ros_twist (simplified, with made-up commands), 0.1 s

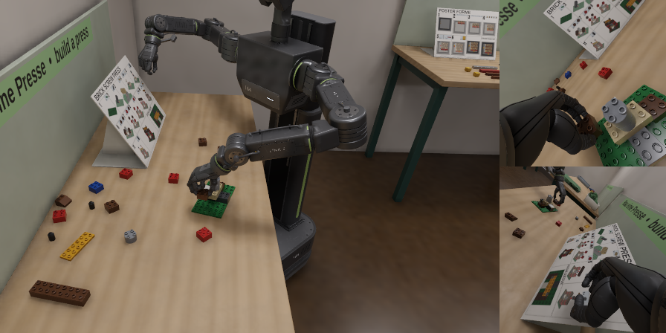R 309 -441 203, 0 -1 -100, 82 58 -1, 7, tips 15 26 91, 15 54 92, 5 37 63, -9 34 55, -18 33 50. L 518 170 69, 1 0 -100, -56 83 -1, 25, tips 13 -20 104, 20 -58 105, 4 -58 105, -8 -35 47, -18 -35 43. Base. Camera 1035 836 737, -60 -57 -56, -72 69 8

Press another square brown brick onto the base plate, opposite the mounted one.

right_twist: {linear: {x: 0.000, y: 0.000, z: 0.000}, angular: {x: 0.00, y: 0.00, z: 0.00}}
right_gripper: {position: 0.007}
right_thumb: {thumb_x: 0.000, thumb_y: 0.000, thumb_z: 0.000}
right_index: {index_x: 0.000, index_y: 0.000, index_z: 0.000}
right_middle: {middle_x: 0.000, middle_y: 0.000, middle_z: 0.000}
right_ring: {ring_x: 0.000, ring_y: 0.000, ring_z: 0.000}
right_little: {little_x: 0.000, little_y: 0.000, little_z: 0.000}
left_twist: {linear: {x: -0.014, y: 0.020, z: -0.056}, angular: {x: 0.00, y: 0.01, z: -0.04}}
left_gripper: {position: 0.011}
left_thumb: {thumb_x: 0.000, thumb_y: 0.000, thumb_z: 0.000}
left_index: {index_x: 0.000, index_y: 0.000, index_z: 0.000}
left_middle: {middle_x: 0.000, middle_y: 0.000, middle_z: 0.000}
left_ring: {ring_x: 0.000, ring_y: 0.000, ring_z: 0.000}
left_little: {little_x: 0.000, little_y: 0.000, little_z: 0.000}
cmd_vel: {linear: {x: 0.000, y: 0.000}, angular: {z: 0.00}}
